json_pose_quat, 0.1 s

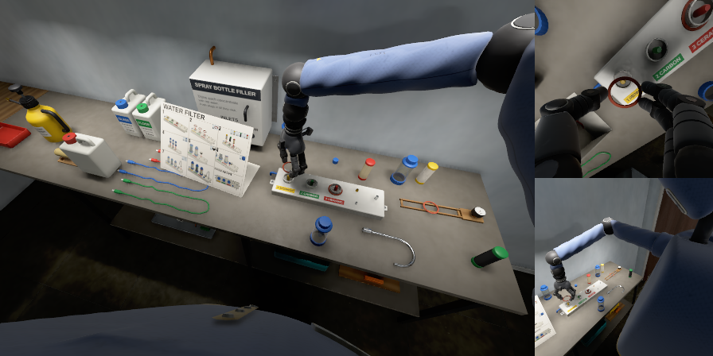R 724 102 130, -1 -1 -100, -72 -69 1, 52, tips 0 -38 176, 15 37 178, -15 37 178. Base. Camera 130 19 829, 58 17 -80, 28 -96 0
{"arm": {"position": [0.724, 0.102, 0.130], "rotation": [0.005, 0.920, -0.391, -0.002], "gripper": 0.052, "thumb": [0.000, -0.038, 0.176], "index": [0.015, 0.037, 0.178], "middle": [-0.015, 0.037, 0.178]}, "base": [0.000, 0.000, 0.000]}

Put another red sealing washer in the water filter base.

{"arm": {"position": [0.725, 0.104, 0.097], "rotation": [0.002, 0.921, -0.391, 0.001], "gripper": 0.049, "thumb": [0.000, -0.036, 0.176], "index": [0.015, 0.035, 0.178], "middle": [-0.015, 0.036, 0.178]}}
